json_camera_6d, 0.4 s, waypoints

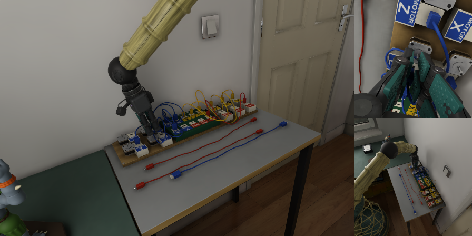R -93 36 771, 33 79 52, -48 -33 81, 10. Base. Camera 1174, -11 -88 -46
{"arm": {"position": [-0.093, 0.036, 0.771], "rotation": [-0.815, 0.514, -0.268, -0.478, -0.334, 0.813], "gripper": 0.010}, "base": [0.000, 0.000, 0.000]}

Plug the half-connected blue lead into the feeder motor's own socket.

{"arm": {"position": [-0.095, 0.036, 0.775], "rotation": [-0.820, 0.506, -0.267, -0.481, -0.357, 0.801], "gripper": 0.000}, "base": [0.000, 0.000, 0.000]}
